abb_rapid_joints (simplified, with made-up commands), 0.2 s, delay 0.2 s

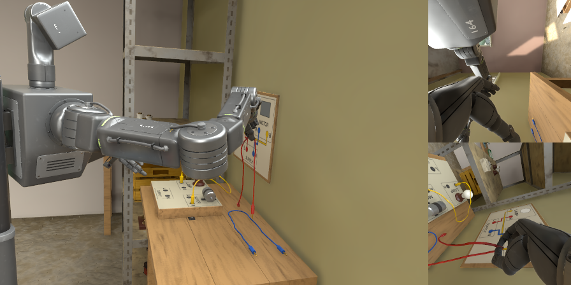R joints 83 76 -67 107 90 -50 -35, 562 -326 287, 53 -14 -84, 52 83 18, 0, tips 15 33 90, 16 44 91, 5 38 52, -8 36 47, -18 35 43. L joints 29 32 -54 133 84 -43 -81, 301 -94 164, 34 -78 -52, 69 59 -42, 81, tips 13 10 103, 18 -89 104, 3 -90 105, -11 -90 102, -24 -88 86. Torso joints 683. Base. Camera -267 -942 492, 71 67 -21, 69 -72 7
T_ROB_R: MoveAbsJ [83.5,76.5,-67.4,106.6,90.3,-49.9,-35.1], v10, fine, tool0;
T_ROB_R: g_MoveTo 0.0;
T_ROB_R: Set_thumb [14.8,33.0,90.3];
T_ROB_R: Set_index [16.0,43.5,91.0];
T_ROB_R: Set_middle [5.4,38.0,52.5];
T_ROB_R: Set_ring [-8.3,35.7,47.0];
T_ROB_R: Set_little [-18.1,34.9,42.8];
T_ROB_L: MoveAbsJ [29.4,31.5,-53.8,132.9,84.3,-43.0,-81.3], v10, fine, tool0;
T_ROB_L: g_MoveTo 80.6;
T_ROB_L: Set_thumb [12.6,10.4,103.3];
T_ROB_L: Set_index [17.7,-89.1,104.2];
T_ROB_L: Set_middle [3.4,-89.5,105.2];
T_ROB_L: Set_ring [-10.5,-90.1,102.1];
T_ROB_L: Set_little [-23.7,-87.9,85.7];
Set_torso [682.9];
Set_base [0.0,0.0,0.0];

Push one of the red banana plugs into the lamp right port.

T_ROB_R: MoveAbsJ [89.3,75.3,-62.1,104.8,92.1,-56.8,-34.1], v200, fine, tool0;
T_ROB_R: g_MoveTo 0.4;
T_ROB_R: Set_thumb [16.1,43.1,84.9];
T_ROB_R: Set_index [17.9,34.1,85.5];
T_ROB_R: Set_middle [5.3,37.4,53.2];
T_ROB_R: Set_ring [-8.5,35.7,46.9];
T_ROB_R: Set_little [-17.6,34.5,43.1];
Set_base [-0.1,0.0,0.0];
